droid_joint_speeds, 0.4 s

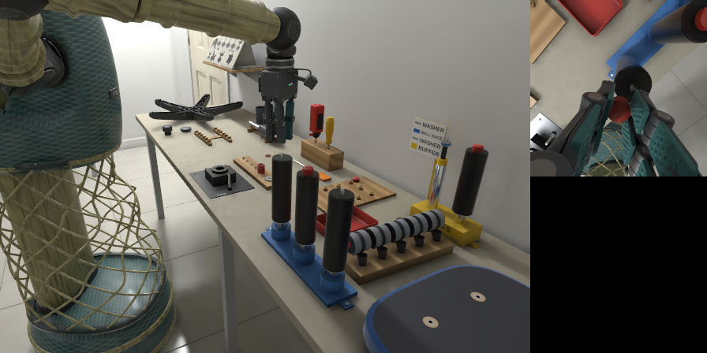R joints 123 51 56 103 108 78 74, 737 -303 294, 0 1 -100, -49 -87 -1, 20. Torso joints 599. Base. Camera 754 -1142 561, -6 91 -42, 100 6 0

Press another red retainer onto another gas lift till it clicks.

[0.02, 0.03, -0.01, 0.02, -0.02, 0.00, -0.02, 1.00, 0.000, 0.000, 0.000, 0.000]
